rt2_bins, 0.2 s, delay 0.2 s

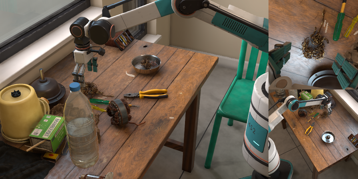R 709 -500 75, 0 0 -100, 60 80 0, 120. Camera 884 898 970, -23 -79 -57, -96 29 -3

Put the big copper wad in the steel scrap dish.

0 128 128 113 128 128 128 0
